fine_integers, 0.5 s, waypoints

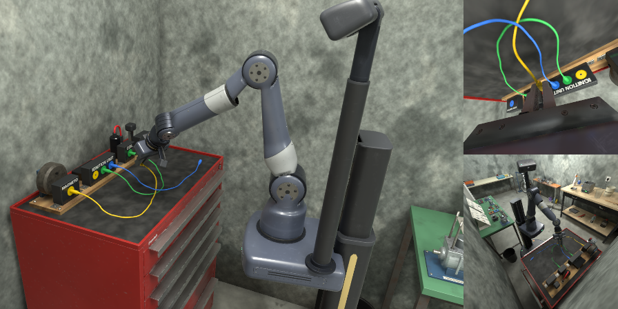R 570 -76 101, 53 -35 -77, 54 84 -1, 11. Base. Camera 118 1097 695, 10 -91 -41, -99 -15 8
57031,-7630,10094,6966,23722,-2595,1060,0,0,0

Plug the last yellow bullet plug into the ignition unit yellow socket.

61790,-466,7453,2885,24435,-1040,19,19,-1,-3
